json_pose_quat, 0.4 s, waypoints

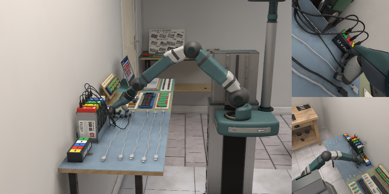R -48 -642 -4, -12 0 -99, -2 -100 0, 8, tips 18 31 106, 18 64 107, 7 44 74. Base. Camera 1790 -327 681, -95 -8 -29, -8 100 -2
{"arm": {"position": [-0.048, -0.642, -0.004], "rotation": [0.001, -0.998, 0.012, 0.059], "gripper": 0.008, "thumb": [0.018, 0.031, 0.106], "index": [0.018, 0.064, 0.107], "middle": [0.007, 0.044, 0.074]}, "base": [0.000, 0.000, 0.000]}

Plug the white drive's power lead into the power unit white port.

{"arm": {"position": [-0.048, -0.642, -0.005], "rotation": [0.002, -0.998, 0.011, 0.059], "gripper": 0.000, "thumb": [0.018, 0.036, 0.106], "index": [0.018, 0.057, 0.108], "middle": [0.007, 0.044, 0.075]}}
